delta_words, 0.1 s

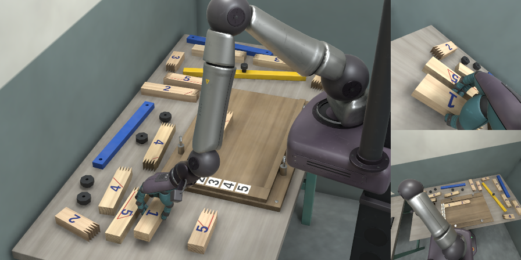R -130 1117 1180, -10 99 3, -93 -10 35, 36, tips 15 21 124, 24 72 125, 6 72 125, -9 40 60, -21 40 55. Base. Camera 1148, -1 59 81, 100 2 0

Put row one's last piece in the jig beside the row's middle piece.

R right 15 up 39 away 18 cw 7 close 15t504540485i498479494m499480493r500500499l500500499
